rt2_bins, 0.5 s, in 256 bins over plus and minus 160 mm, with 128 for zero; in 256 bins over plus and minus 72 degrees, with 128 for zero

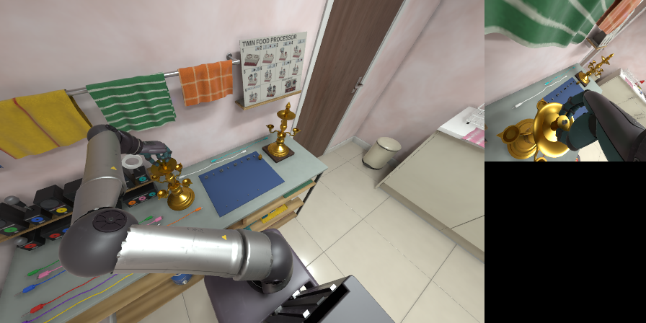R 597 171 1139, 0 1 -100, 31 -95 -1, 22, tips 15 27 124, 24 64 125, 6 65 125, -9 41 57, -21 40 52. Base. Camera 11 116 1654, 58 -35 -74, -52 -86 0

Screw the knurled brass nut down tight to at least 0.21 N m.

0 127 127 128 127 128 96 235 128 128 128 128 128 128 128 128 128 128 130 126 127 129 128 128 128 128
